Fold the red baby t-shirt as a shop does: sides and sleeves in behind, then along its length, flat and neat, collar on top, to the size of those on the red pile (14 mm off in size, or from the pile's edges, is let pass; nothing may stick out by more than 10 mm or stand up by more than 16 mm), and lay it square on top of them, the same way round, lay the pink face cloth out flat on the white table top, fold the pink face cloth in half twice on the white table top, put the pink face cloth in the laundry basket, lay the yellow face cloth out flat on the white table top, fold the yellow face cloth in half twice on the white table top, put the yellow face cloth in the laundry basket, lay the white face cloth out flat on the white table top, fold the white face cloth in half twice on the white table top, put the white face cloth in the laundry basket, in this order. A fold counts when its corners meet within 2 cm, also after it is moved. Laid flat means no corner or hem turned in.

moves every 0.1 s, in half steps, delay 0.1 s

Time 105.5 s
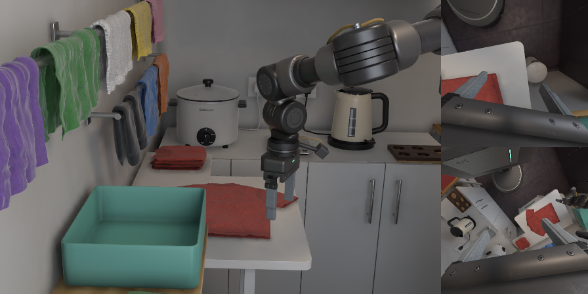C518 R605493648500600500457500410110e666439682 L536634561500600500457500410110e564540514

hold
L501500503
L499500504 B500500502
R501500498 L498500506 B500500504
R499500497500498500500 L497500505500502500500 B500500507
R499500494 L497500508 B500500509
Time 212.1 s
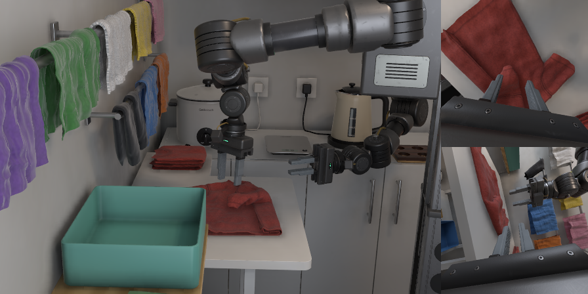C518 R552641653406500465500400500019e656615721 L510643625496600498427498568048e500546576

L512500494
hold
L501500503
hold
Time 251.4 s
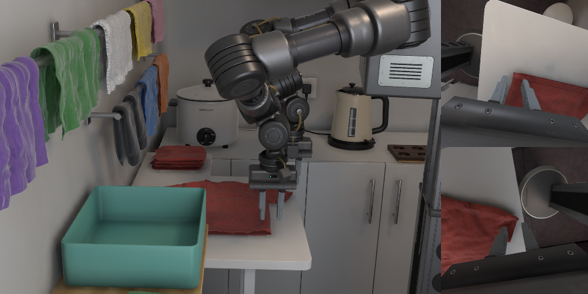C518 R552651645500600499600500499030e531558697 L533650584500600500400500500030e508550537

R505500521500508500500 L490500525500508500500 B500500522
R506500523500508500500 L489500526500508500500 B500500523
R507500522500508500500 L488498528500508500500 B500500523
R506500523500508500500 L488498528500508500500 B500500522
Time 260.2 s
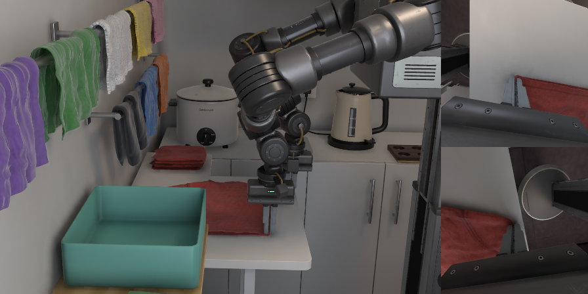C518 R553661646499600500600501497003e523567694 L533661586500600500400500503003e520558537

hold
R500506500
L500506500
R500504500
hold
hold
L501504498
R500506500
hold
L500506500
R500504500
hold
hold
L501504498
hold
R500506500
hold
R502504501 L500506500
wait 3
R500506500 L501504498
hold
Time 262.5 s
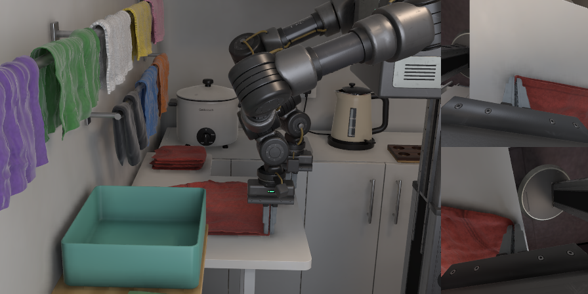C518 R553661646499600500600501497003e523567694 L533661586500600500400500503003e520558536

hold
R500504500
L500506500
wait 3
R500506500 L500504500
hold
hold
R500504500
L500506500
hold
hold
R502500501 L503502499
R504494501 L506498499
R504490501 L506494499
R506488499 L507492500
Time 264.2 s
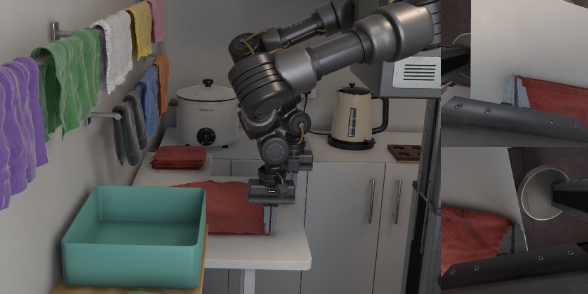C518 R553660646500600500600500497003e523567694 L533661586500600500400500503003e520558536

R514490500 L514492500
R523492499 L524494500
R530494499 L530496499
R530494499 L530498499
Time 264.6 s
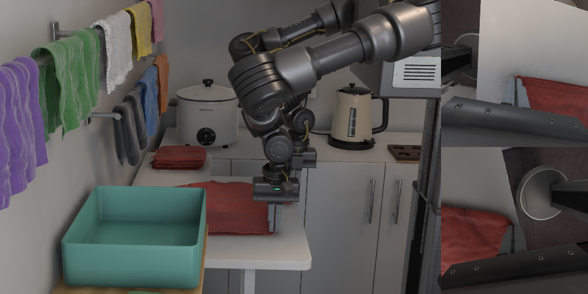C518 R556658646499600500600501497003e523567692 L536659586500600500400500503003e520558536

R533494498e500498476 L532498500
R531494497e498494472 L532498500
R530494499e497490469 L533498498
R530494499e498492467 L531500497
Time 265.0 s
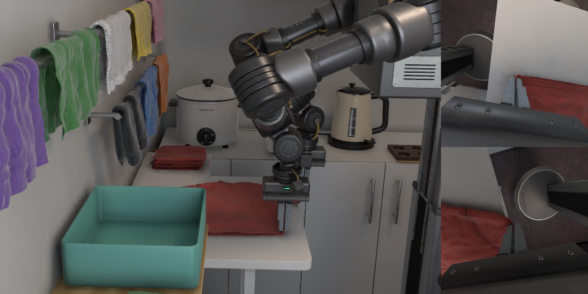C518 R562657646499600500600501497003e523567688 L542659586500600500400500503003e520559537

R532494500501500498500e500494468 L531498497
R530494499 L532498500
R530494499 L532498500
R530494499 L532498500
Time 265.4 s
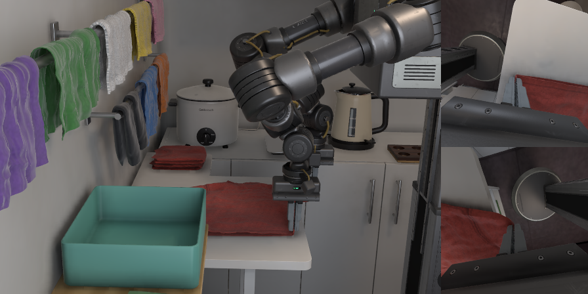C518 R568656645500600500600500497003e523566682 L549658586500600500400500503003e520561538

R532494500e506502467 L530498499
R530496499e505496465 L528498498
R520498499e504494473 L518498498
hold
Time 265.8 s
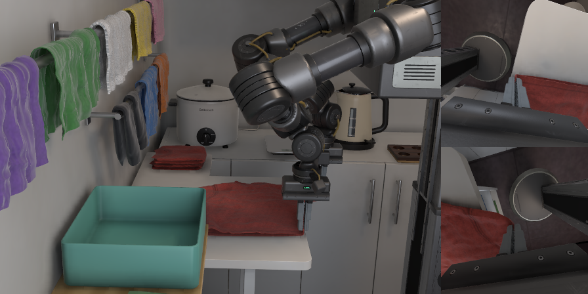C518 R574655645500600500600500497003e524566676 L554658586500600500400500503003e521563540

L502500501
hold
hold
hold
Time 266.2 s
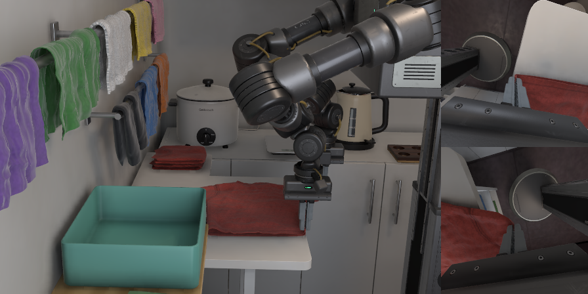C518 R574655645500600500600500497003e525566675 L555658586500600500400500503003e521564541

hold
hold
hold
hold
R490476500499500494500 L498494499500500493500
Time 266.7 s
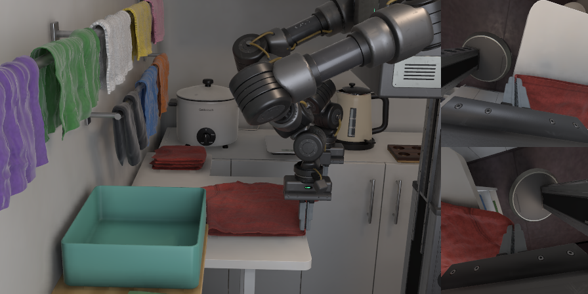C518 R574655645500600500600500497003e525566675 L555658586500600500400500503003e521564541

R478452500501500488500 L496488499502500487500
R467440499499500484500 L490484500501500484500
R462444498500500483500 L489484502501500484500
R456450501500500483500 L487484501500500483500
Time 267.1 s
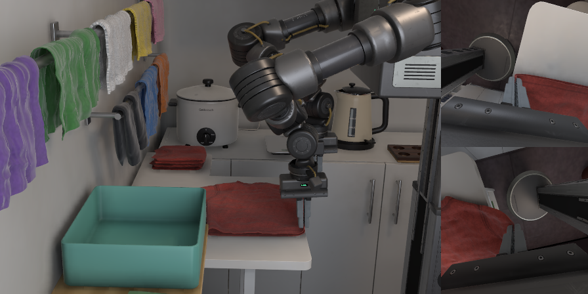C518 R570646645508600500600492497003e521559680 L554656586508600500400508503003e521561538

R451456500500500483500 L487486501500500483500
R447464500500500483500 L486488500499500484500
R445470498500500483500 L484490499499500484500
R442476499500500483500 L483492500500500483500
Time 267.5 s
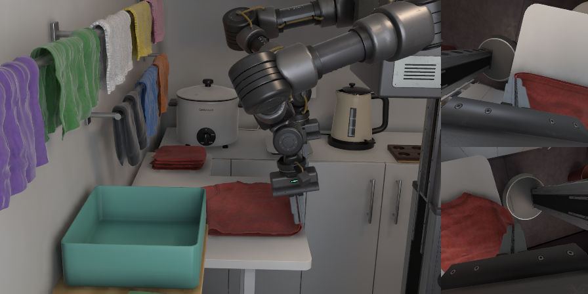C518 R560638645519598500598481497003e517548692 L551653586519598500402519503003e520557535

R441482501500500486500 L483492500501500484500e495482497
R438488501500500486500 L481494499501500484500
R438494501500500483500 L481496499501500484500
R440502499500502483500e500490507 L481498499500500483500
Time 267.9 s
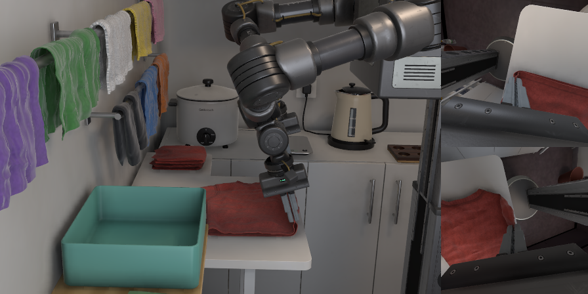C518 R548635645529596500596471497003e517543698 L547652586530595500405530503003e519554534

R441508498499500484500e499492497 L480502501499500484500
R442516499500500486500 L482504502499500484500
R443522502500500486500 L483506500500500483500
R446526501501500484500 L484506499501500484500
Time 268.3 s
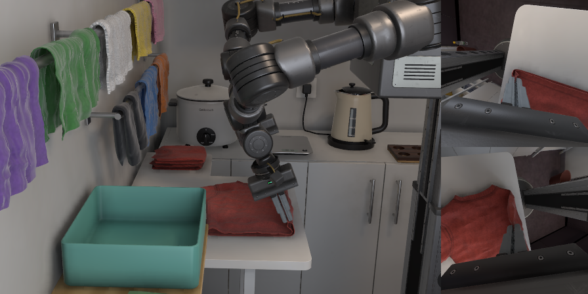C518 R537637645540592500592460497003e516542698 L544652586540592500408540503003e519553536

R450532499500500486500 L484508499500500486500
R454538500500500486500 L486510500499500484500
R460542499500500486500 L486510500500500483500
R463548501501500484500 L487512501500500483500
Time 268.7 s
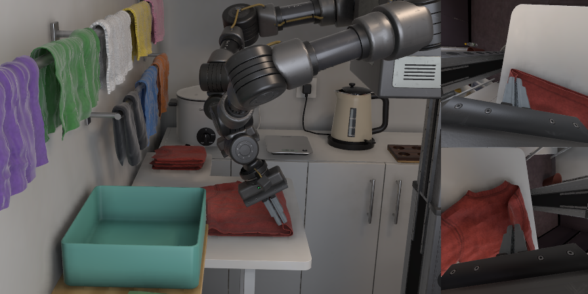C518 R527643645550587500587450497003e517546691 L540654586550587500413550503003e518554539

R468552500501500484500 L490514500500500486500
R474556502501500484500 L490516500500500486500
R480554501500500486500 L491514499500500486500
R487536498 L494510501500500490500
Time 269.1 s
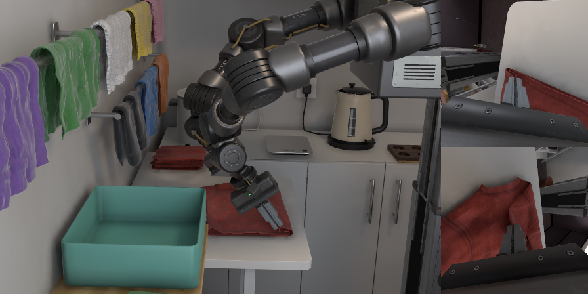C518 R521653645560580501580440497003e521555675 L538656586559581501419559503003e518557544

R492514497
L502500501
hold
hold
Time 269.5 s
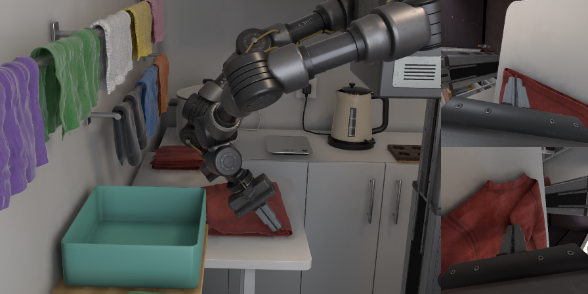C518 R520657645562579501579439497003e525561666 L538657586562579500421562503003e518559547

hold
hold
R497500501499500504500 L496500499
R497498501500500507500 L490498500
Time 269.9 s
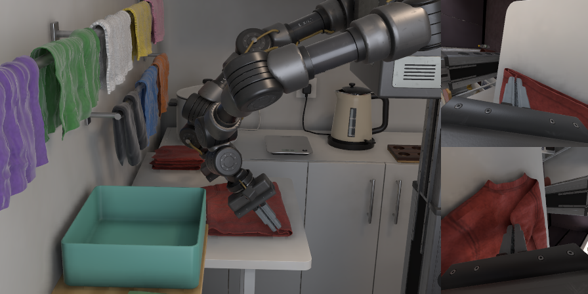C518 R520657645561579501579439497003e525561666 L538657586561579500421561503003e518559547

R494496501499502509500 L486498500
R494496501499502509507 L487498501500500500507
R494496501500500507500 L492498502
R497496501501500503513 L497496501500500500515
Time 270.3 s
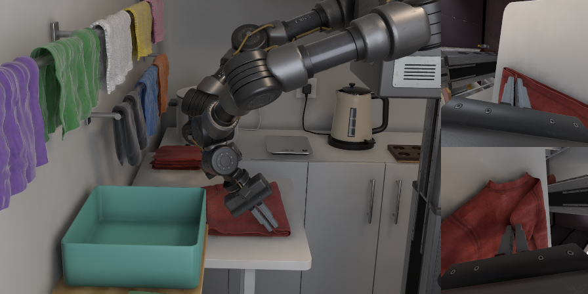C518 R519656645557582500582444497010e523559671 L535657586561579500421561503010e517558548

R500494500 L500494500
R500494500499500502500 L498494499
R490498500501500513500 L491498499499500512500
R478502500500500524500 L483500500500500524500
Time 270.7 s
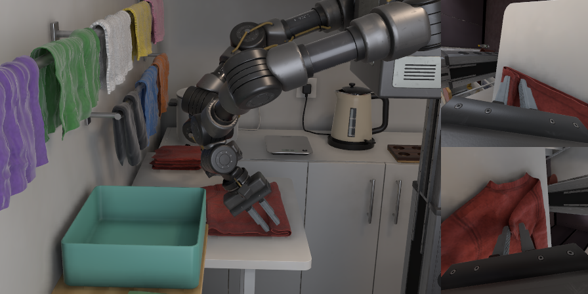C518 R519655645555583500583445497020e522558673 L535656586561579500421561503020e517558548

R471504499500500532500 L477502501500500534500
R471504499499500533500 L476500500500500534500
R471502499500500532500 L476502500500500534500
R468500500500500532503 L473498501500500534503
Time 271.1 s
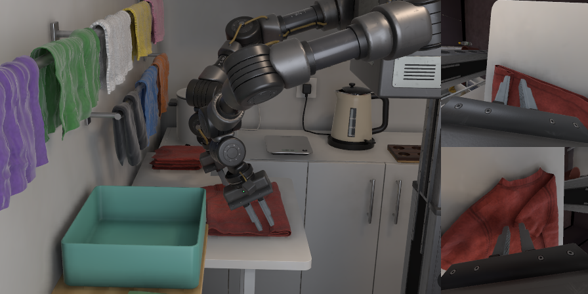C518 R513656645537593500593463497020e519554682 L531657585543590500410543503020e517555542

R458492500498498530500 L460492501500498534500e497476483
R452482503499498529505e490470518 L447484500500496532505
R444476503499498526500e493464514 L438478501498496530500
R444476503499496526503 L437476500498496530500
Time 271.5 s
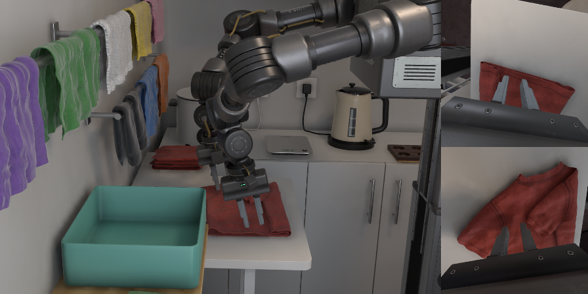C518 R505654645518598500598482498025e518550688 L522655586522598501402522502025e517550538

R444476503499496526500 L437478500500498532500
R444476503500496524500 L437478500499498529500
R437484503 L437486500499498519500
R427494503500500507500 L433494498499498509503
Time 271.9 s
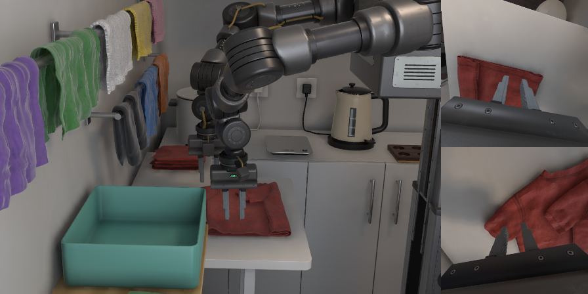C518 R494649646501600500600499500028e517545690 L510650586502600500400502500025e517546537

R420500503 L429500497
R426500502 L433500498
R451500500 L457500499
L484500499
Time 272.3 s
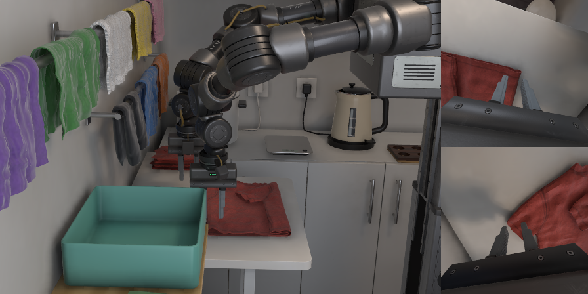C518 R479649646500600499600500500028e517546683 L497650585501600500400501499028e516545539

R498498499
R501498503
hold
hold
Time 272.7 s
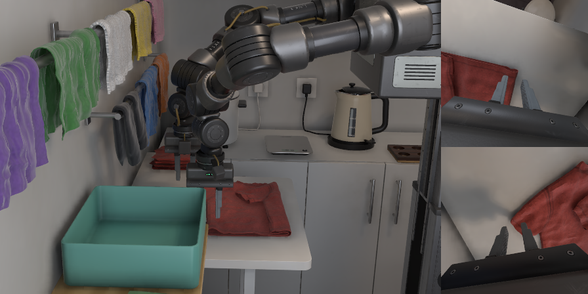C518 R478649646500600499600500500028e518546681 L496650585500600500400500499028e516545540

hold
hold
hold
hold
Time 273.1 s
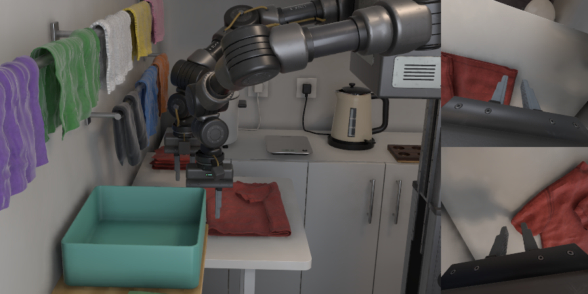C518 R478649646500600499600500500028e518546681 L496650585500600500400500499028e516545540

hold
R498514499 L500510500
R498526499 L500522500502502501500
R499536497501498498500 L502530501
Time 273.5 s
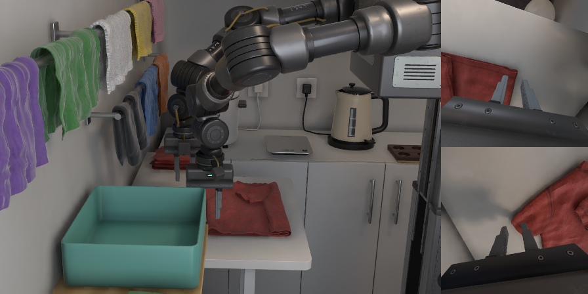C518 R478650646500600499600500500028e518547681 L496651585500600500400500499028e516545540

R499534497 L500528500e500516510
R499532497 L502526501
R500526500 L500524500
R500516500 L502516501
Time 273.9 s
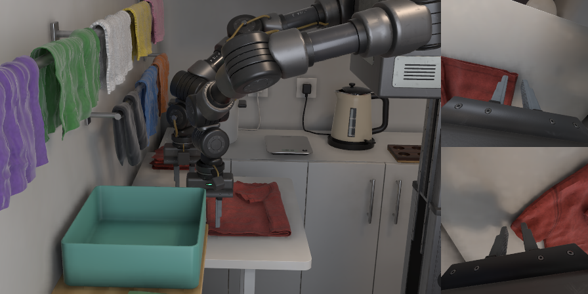C518 R478657646501600500600499501028e520553677 L496657585500600500400500500028e516548541

hold
hold
hold
R500500500 L500502500
R500504500 L500504500
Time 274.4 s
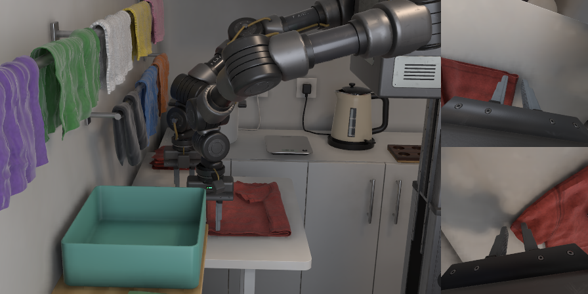C518 R478658646501600500600499501028e520555675 L496658585500600500400500500028e516550542

R500506500 L500506500
R500508500 L500508500
R500508500 L500508500
R502508501 L500508500
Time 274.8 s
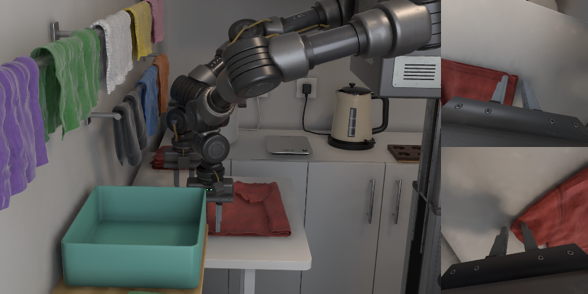C518 R478660646500600500600500501028e521556675 L496660585500600500400500500028e516551542

R502508501 L500506500
R500508500 L502508501
R500508500 L502508501
R500500500 L500500500
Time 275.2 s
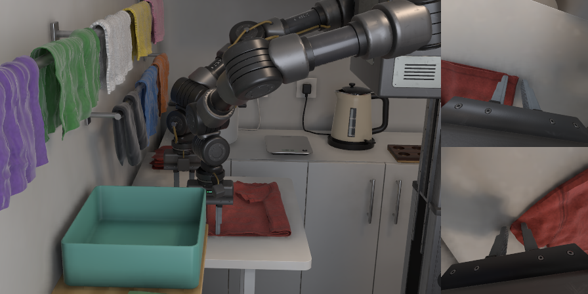C518 R478661646501600500600499501028e521557674 L496661585500600500400500500028e517552542

hold
hold
L500500500
hold
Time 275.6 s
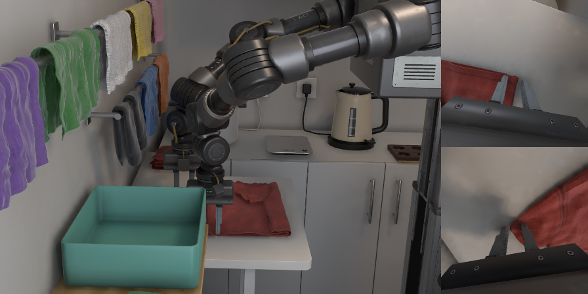C518 R478661646501600500600499501028e521557674 L496661585500600500400500500029e517552542

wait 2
R500502500 L500502500
R500504500 L500504500
L500506500
R500504500 L500508500
